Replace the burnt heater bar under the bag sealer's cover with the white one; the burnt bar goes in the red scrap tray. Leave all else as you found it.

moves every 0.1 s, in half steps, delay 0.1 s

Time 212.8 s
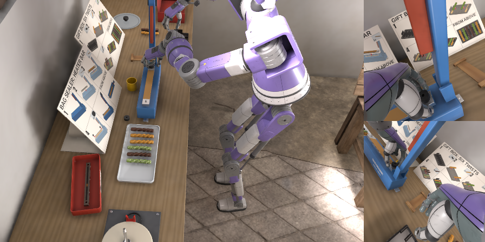C547 R495774675500600500408500461034t516522624i524571625m506571625r490540566e590721685 L472789617501598517600500498033t515476625i524429625m506427626r490460566e519733536

L460498429e481498436
L503500413e485514406
L543500437t490496499e498520425
L554500498t490489498e507514485
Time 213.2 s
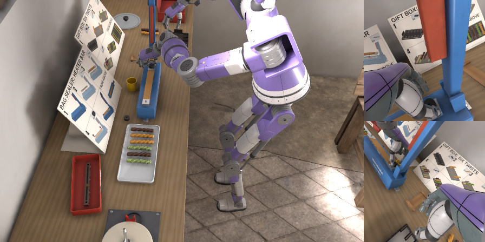C547 R496775675500600500408500462034t516522624i524571625m506571625r490540566e591721685 L467789611501598518600500497038t523484626i524431625m507431625r490460566e516732530

L538502569t498497499e514502561
L496502585
L460502560t501501500
L444500497i500502500m500505499
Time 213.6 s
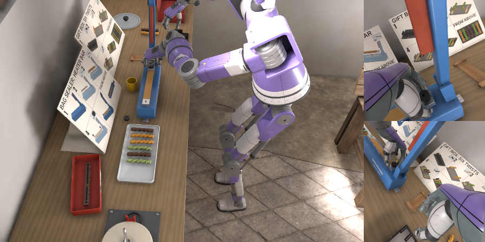C547 R495775675500600500408500461034t516522624i524571625m506571625r490540566e590721685 L472789617500598517600500498032t514475624i524429625m506426626r490460566e518733535

L463498429
L503500416e484510408
L543500437
L554500501t492490499
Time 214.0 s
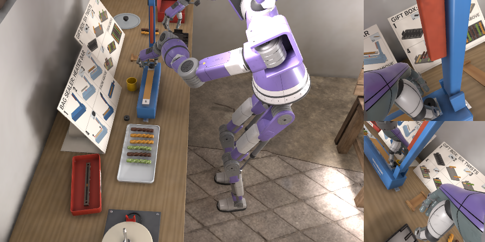C547 R496775675500600500408500462034t516522624i524571625m506571625r490540566e591721685 L467789611501598518600500497038t521484625i524431625m506431625r490460566e517733529

L537502571t498497500
L496500585t500499500
L460500560t501501500
L444500497e491480513
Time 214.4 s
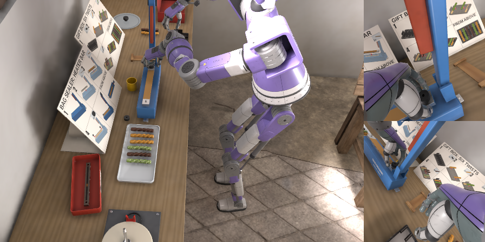C547 R495775675500600500408500461034t516522624i524571625m506571625r490540566e590721685 L472789617500598517600500498032t514475624i524429625m506426626r490460566e519734535

L463500429e479496438
L504500415e485512409
L545500438e500520426
L554500504t492491499e508514488
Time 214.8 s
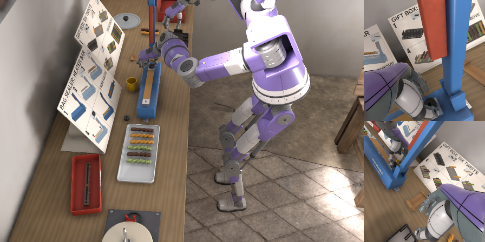C547 R496775675500600500408500462034t516522624i524571625m506571625r490540566e591721685 L467789610501598517600500497037t521484625i524431625m506431625r490460566e516733529

L537502571t498497500e512502563
L494500587t500499500
L458500562
L446500496
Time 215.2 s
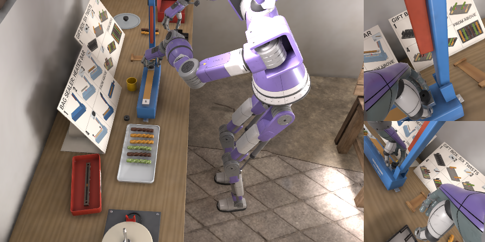C547 R495774675500600500408500461034t516522624i524571625m506571625r490540566e590721685 L472789617500599517600500498032t514475624i524429625m506427626r490460566e518733535

L461498428
L496500412e485510409
L515502429e492510425
L522500468t491489498e498506459
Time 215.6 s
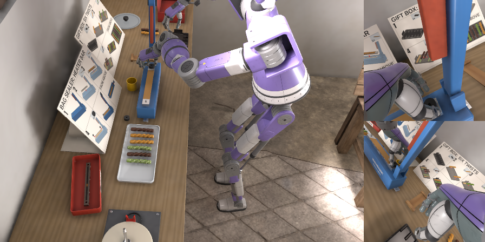C547 R496775675500600500408500462034t516522624i524571625m506571625r490540566e591721685 L467789610501598518600500497039t522485626i524431625m506431625r490460566e517733529

L518502494t498497499
Lt500499500
Lt501501500
hold
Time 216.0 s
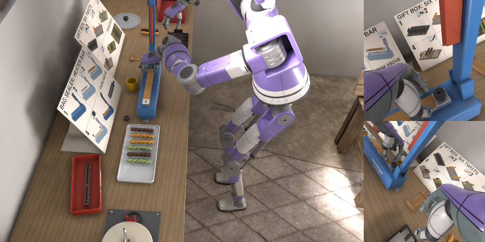C547 R496775675500600500408500462034t516522624i524571625m506571625r490540566e590721685 L469789606500598518600500497029t514475624i524431625m506431625r490460566e516734524

L510500503t501501500
L528500508500502500500
L534502534
L520502575
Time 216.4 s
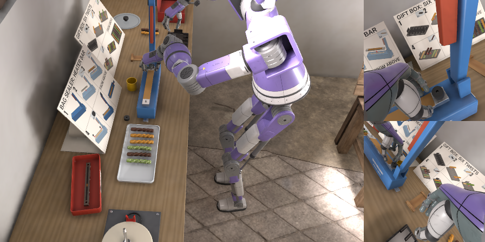C547 R496775675500600500408500462034t516522624i524571625m506571625r490540566e590721685 L472789607501598518600500497029t515476624i524431625m506431625r490460566e517735524

L492500587i500501500
L457500563
L444500497e491478513
L459498428500500500500e479492438
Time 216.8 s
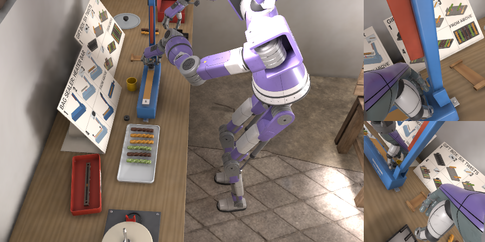C547 R496775675500600500408500462034t516522624i524571625m506571625r490540566e590721685 L470790620501599517600500496030t515476624i524431625m506430625r490460566e519733538

L504500415
L543502434t491496500
L555500500t491490499
L538502569t498497500
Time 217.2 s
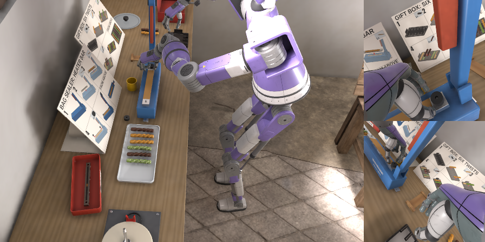C547 R496774675500600500408500461034t516522624i524571625m506571625r490540566e591721685 L469789607501598517600500497032t516478625i524431625m506431625r490460566e517734526

L494500587e509482589
L458500564
L444500497t501501500
L459498428
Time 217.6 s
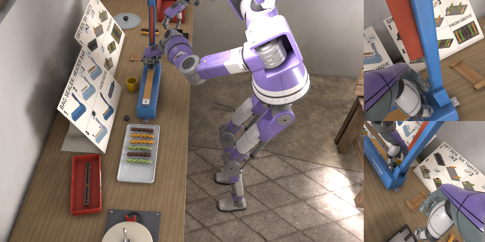C547 R496775675500600500408500462034t516522624i524571625m506571625r490540566e590721685 L470790620501599517600499496030t514475624i524431625m506430625r490460566e519732539

L503500413
L542500436t491496499e497518424
L555500500t491490498e504510485
L538502569t498497499e512500560
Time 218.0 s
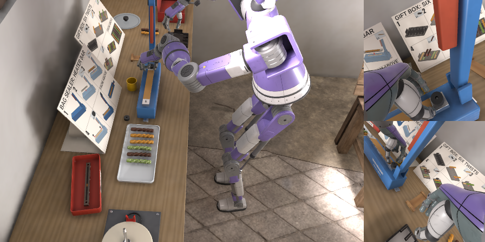C547 R496774675500600500408500461034t516522624i524571625m506571625r490540566e591721685 L469789607501598517600500497032t516478625i524431625m506431625r490460566e517734526

L496502585t500499500e512486588
L460500563
L446498496
L461500428t501500500
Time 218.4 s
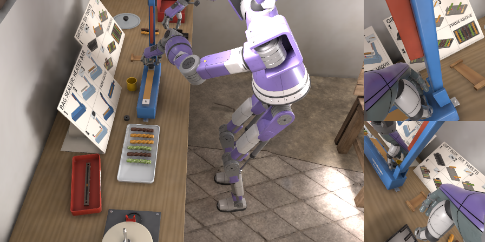C547 R496775675500600500408500462034t516522624i524571625m506571625r490540566e590721685 L470790620501599517600499496030t514475624i524431625m506430625r490460566e519732539

L501500415
L542502438t490495499e497518424
L556500503t492491499
L538502569t498498500
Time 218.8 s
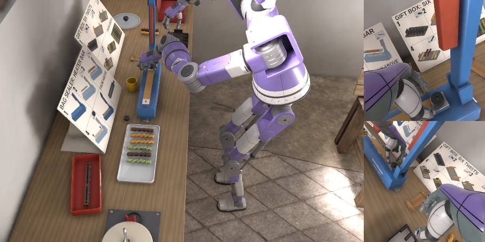C547 R496774675500600500408500461034t516522624i524571625m506571625r490540566e590721685 L471790607501598518600500496030t515476624i524431625m506431625r490460566e518735526

L494500584t501500500
L458500564
L446500496
L460498429e481496439
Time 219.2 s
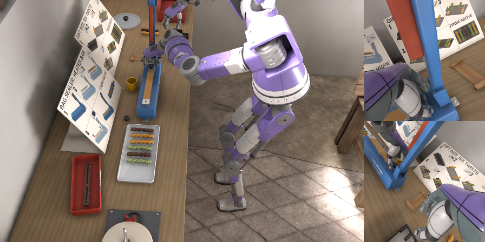C547 R496775675500600500408500462034t516522624i524571625m506571625r490540566e590721685 L470790619501599517600499496030t515476624i524431625m506430625r490460566e519733539

L494500414e483508409
L515502429t490496500e492510423
L523500464t490488499
Lt498497500
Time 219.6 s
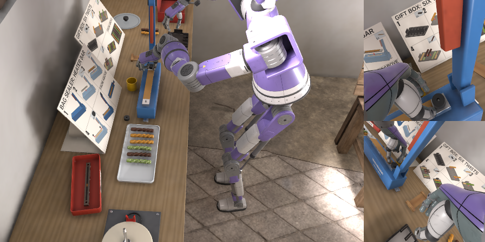C547 R496774675500600500408500461034t516522624i524571625m506571625r490540566e591721685 L467790607501598517600500496032t516478625i524431625m506431625r490460566e517734526

hold
Lt501501500
L500500500
L510500503
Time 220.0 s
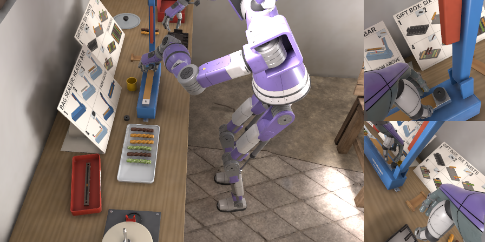C547 R496775675500600500408500462034t516522624i524571625m506571625r490540566e590721685 L469790606501599517600500496029t514475625i524431625m506431625r490460566e517734524

L528500508
L531502534
L519502576
L490500586
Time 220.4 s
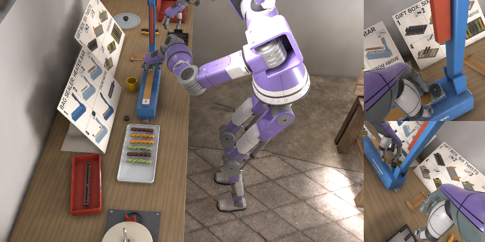C547 R496774675500600500408500462034t516522624i524571625m506571625r490540566e590721685 L473790608501599517600500496030t515476624i523430625m506431625r490460566e518736526

L458498564
L446500499e491480513
L463498429e481496436
L501500412e485512406
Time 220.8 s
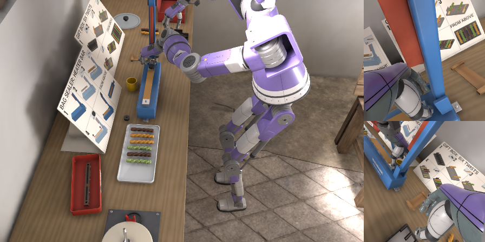C547 R496775676500600500408500462034t516522624i524571625m506571625r490540566e591721685 L467790619501599517600499496030t515476624i524431625m506431625r490460566e519732539

L543502434499498502500e498522422
L554500496t487491499e507516482
L538502569t497497499e513502559
L504500585t500499500
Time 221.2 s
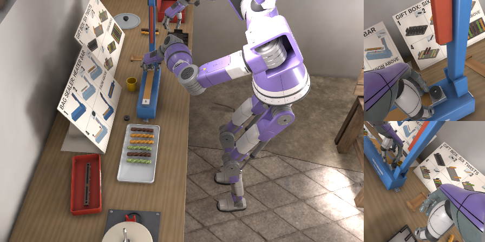C547 R496774675500600500408500461034t516522624i524571625m506571625r490540566e590721685 L473790608500598518600500497030t515476625i523431625m506431625r490460566e518736526

L485498564
L480500520501498498500
L481500482502490501500
L493500471502484501500
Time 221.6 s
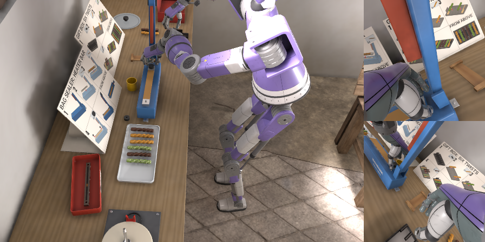C547 R496775676500600500408500462034t516522624i524571625m506571625r490540566e590721685 L471790619501599517600499498030t514475625i524431625m506431625r490460566e519733538

L498500475500480500500
L499500486500484500500
hold
hold
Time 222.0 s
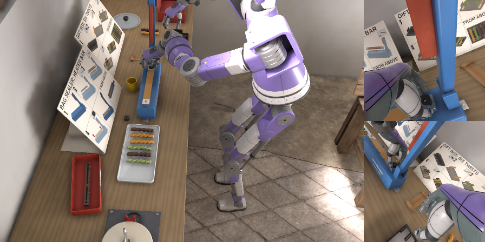C547 R496774675500600500408500462034t516522624i524571625m506571625r490540566e590721685 L470790614499598518600500510029t515476625i524431625m506431625r490460566e520735536

hold
Lt500499500i500505500m500505500
hold
Li500505500m500505500
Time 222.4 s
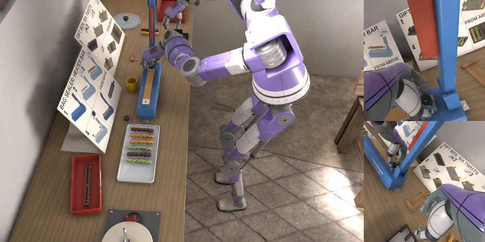C547 R496774675500600500408500462034t516522624i524571625m506571625r490540566e590721685 L470790614498598517599500510027t515476625i524434625m506434625r490460566e520735536

Li500505500m500505500
Li500505500m500505500
Li500505500m500502500
Li500506500m500500499
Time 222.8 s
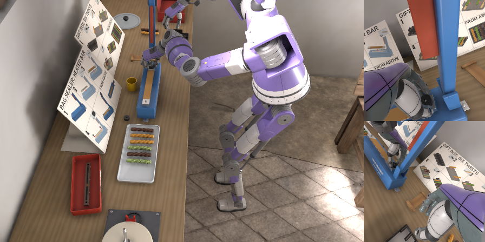C547 R496774675500600500408500462034t516522624i524571625m506571625r490540566e590721685 L469790614498598517599500510022t515476625i524439626m506438626r490460566e520735536

Lt500492498i500503499m500504498
Lt502478494i498508496m499510496r500500498
Lt502472491i497511495m499514495r500500497
L501500498500508500500
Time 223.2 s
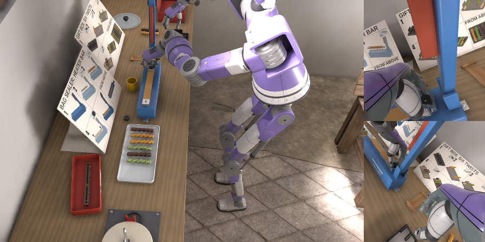C547 R496775675500600500408500462034t516522624i524571625m506571625r490540566e590721685 L470790614498598517599500510018t515474624i524441625m506439625r490460565e520735536

L500500497500522500500i498511496m500513494r500500497
L498500499500534500500t502474491i498513495m500514493r500500497
L498500499500540500500t501470489i498514494m500516493e485488469
L498500499500540500500t500467487i498516494m499516493r500500497
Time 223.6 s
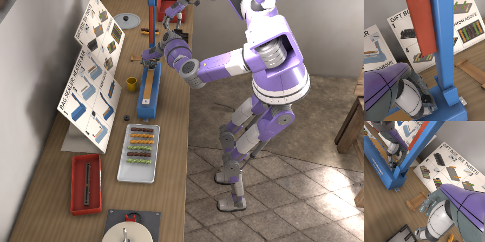C547 R496774675500600500408500461034t516522624i524571625m506571625r490540566e590721685 L470790614501599517600500493017t518473624i523441625m506440625r490460561e519735533

L500500500500540500500t498466486i497517493m499516492
L500500500501534498500r500499497
L500500500501524498500t495466486m500515493
L500500500500516500500
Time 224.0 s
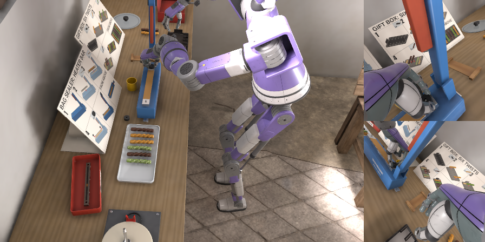C547 R496775675500600500408500462034t516522624i524571625m506571625r490540566e590721685 L469790614505598517595500468016t522472624i523441625m506441624r490459557e516732528

L500500500500514500500t493466486r500499499
L500500500500514500500
L500500500501514498500t492466485r500499499
L500500500500498500500
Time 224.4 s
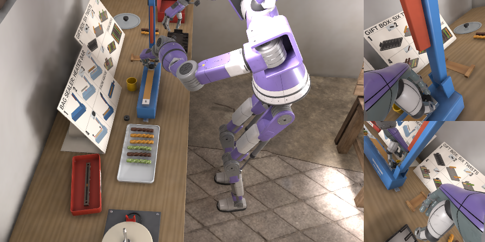C547 R496775675500600500408500462034t516522624i524571625m506571625r490540566e590721685 L469790614507599516591500459016t522472624i523441625m506441625r490458556e516731526

Lt491466485m500514493r500499500
hold
Lt490466485i498516493
hold
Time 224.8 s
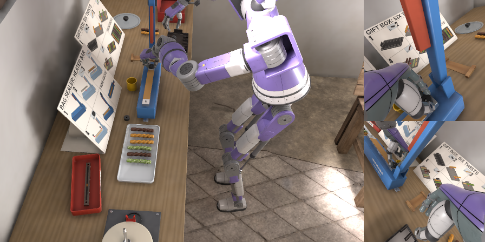C547 R496774675500600500408500462034t516522624i524571625m506571625r490540566e590721685 L469790614506599516592500462016t521472624i523441625m507441625r490457556e516732527

Lt494472490i498513495m499512495
Lt497489497i499505498m499505498
Lt501500500i499499500m499500500
Lt501501500i499498500m500499500
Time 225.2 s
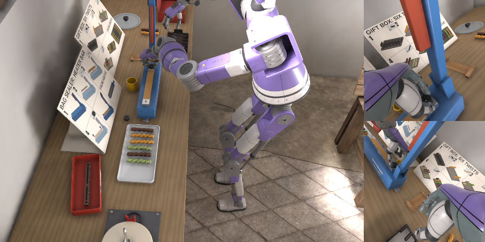C547 R496774675500600500408500462034t516522624i524571625m506571625r490540566e590721685 L469790614506599516592500462018t520474625i524441625m506440625r490457556e516732527

Lt500501500i499498500m501498500
Lt499501500i500498500m501498500
Lt499504500i500494500m501494500r500501501
Lt496509499i500488500m500487500r500502505
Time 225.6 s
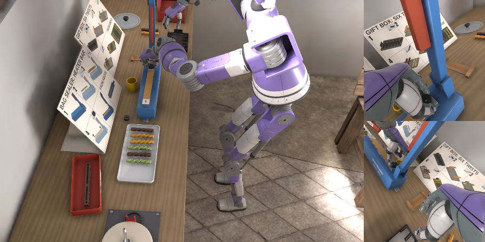C547 R496775675500600500408500462034t516522624i524571625m506571625r490540566e590721685 L469790614506599516592500461023t521476625i523438625m507438625r490457556e516732527

Lt495508499i500489500r500503506
Lt496503500i501493500m499493500r500502506
Lt497499500r500500505
hold
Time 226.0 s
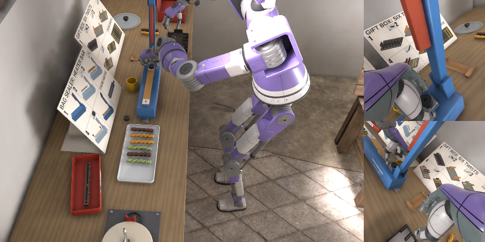C547 R496774675500600500408500462034t516522624i524571625m506571625r490540566e590721685 L469790614506599516592500461042t516483624i523426625m507425625r490460563e516732527

Lt499498500r500500502
hold
L500496500
L500476497
L498456490
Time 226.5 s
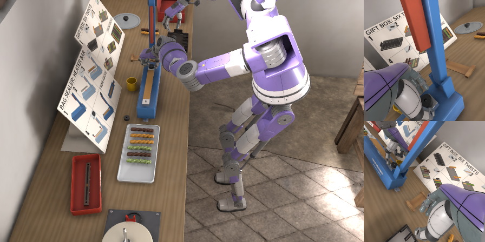C547 R496775675500600500408500462034t516522624i524571625m506571625r490540566e590721685 L470789614506599516592500461040t515481624i524426625m506425625r490460566e516732527

L487458463497502500500
L474472431494502500500e485478440
L468488408493500502500e490482426
L468496399495500503500e496486421
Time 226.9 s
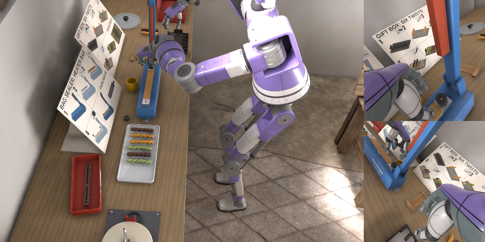C547 R496775675500600500408500462034t516522624i524571625m506571625r490540566e590721685 L466782605506599513592500461040t515481624i524426625m506425625r490460566e513728519

L466502398493502502500e501488422
L465502396493502502500e504486427
L466504398493502502500e507486430
L465504396493502502500e510484432
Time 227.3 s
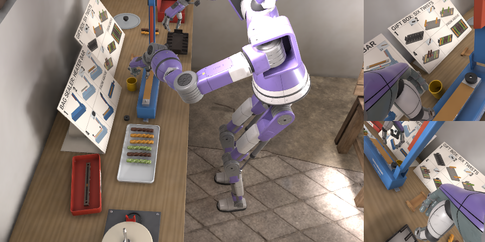C547 R496774675500600500408500462034t516522624i524571625m506571625r490540566e590721685 L459782583503600509592500460040t515481624i524426625m506425625r490460566e513725503

L466506398493502502500e511484438
L466502398493502502500
L465506399493502502500
L467512403495502503500
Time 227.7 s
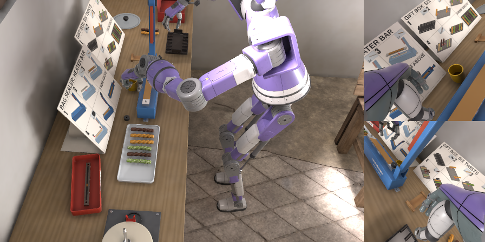C547 R496774675500600500408500462034t516522624i524571625m506571625r490540566e590721685 L452783562502600504591500458040t515481624i524426625m506425625r490460566e515722490

L468526418496504502500
L470542433496504502500
L475554452497504500500
L480556468497504500500
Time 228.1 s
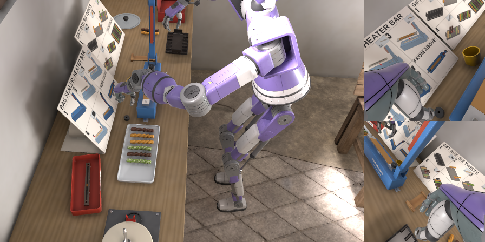C547 R496774675500600500408500462034t516522624i524571625m506571625r490540566e590721685 L445789545500600501590500456040t515481624i524426625m506425625r490460566e518722483

L484550481e499512517
L488544487499502502500e497510516
L492524494
hold
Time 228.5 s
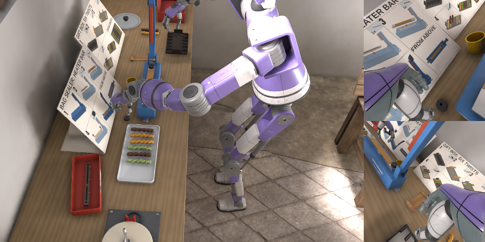C547 R496775675500600500408500462034t516522624i524571625m506571625r490540566e590721685 L442799541500600500589500454040t515481624i524426625m506425625r490460566e518724486

hold
hold
L509518511
L516534521
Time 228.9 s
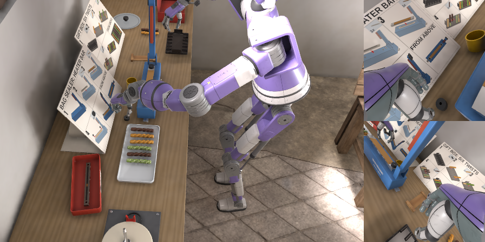C547 R496774675500600500408500461034t516522624i524571625m506571625r490540566e590721685 L442800541500600500589500454040t515481624i524426625m506425625r490460566e518725486

L514544520
L507542511
L503538503
L502528501
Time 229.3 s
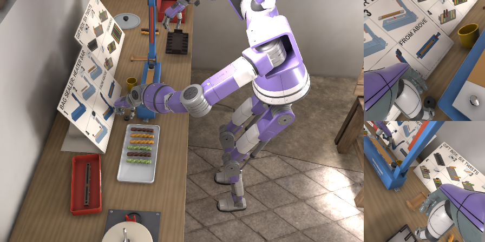C547 R496775675500600500408500462034t516522624i524571625m506571625r490540566e590721685 L445808545500600500589500454040t515481624i524426625m506425625r490460566e519730490

L502516501
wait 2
Lt500497500i500502500m500503500
Lt500495500i500505500m500505500
hold
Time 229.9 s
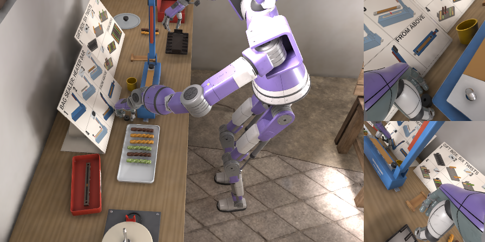C547 R496774675500600500408500462034t516522624i524571625m506571625r490540566e590721685 L445811545500600500589500454039t515480624i524426625m506426625r490460566e520731492

Lt500496500i500505500m500505500
Lt500496500i500505500m500505500
Lt500496500i500505500m500505500
Lt500496500i500505500m500505500
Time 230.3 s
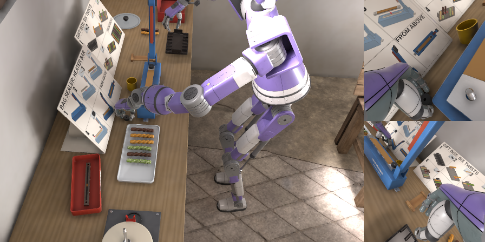C547 R496774675500600500408500462034t516522624i524571625m506571625r490540566e590721685 L445811545500600500589500454025t515474624i524434625m506433625r490460566e520731492

Lt500496500i500505500m500505500
Lt499500500i500505500m500499500
Lt500497499i500501499m500501499
Lt500492498i499502499m500503498r500500499
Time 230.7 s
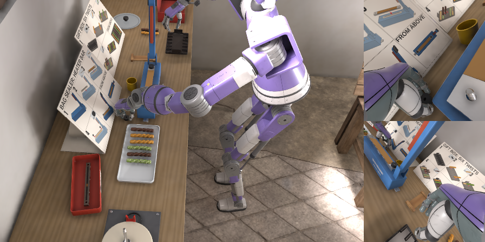C547 R496774675500600500408500462034t516522624i524571625m506571625r490540566e590721685 L445811545500600500589500454022t515474625i524438626m506435626r490460566e519731492

Lt501488497i499503499m500505498r500500497
L500496500t501490498
L500474500r500500497
L500446500i499505499m500505499r500500497
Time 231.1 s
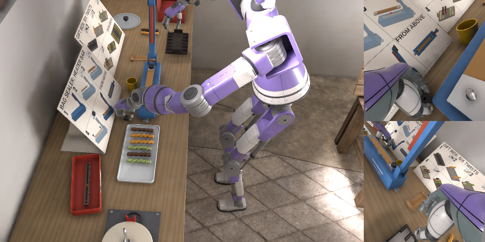C547 R496775675500600500408500462034t516522624i524571625m506571625r490540566e590721685 L445811545500600500589500454020t515471624i524437626m506436625r490460563e520731492

L502418501500498500500
L509404502500494500500r500500497e495456459
L522400505500484500500t501490497i499505498m500506498e501458459
L536412507501474498500t501489497i499506498r500499497e505470463
